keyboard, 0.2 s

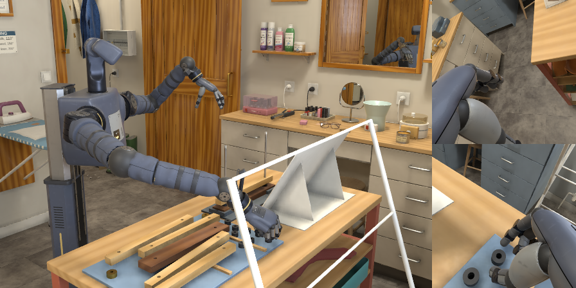R 163 652 1331, 16 90 41, 93 0 -36, 19, tips 15 23 125, 15 71 126, 7 44 74, -10 40 66, -21 39 60. L -32 409 2193, 0 100 0, -99 0 14, 96, tips 15 12 123, 21 -106 124, 4 -106 125, -13 -107 122, -28 -104 102. Base. Camera 687, 0 26 97, 100 0 0

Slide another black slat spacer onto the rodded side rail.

R> f7 x4 thumb 1 5 0 index 0 -5 0
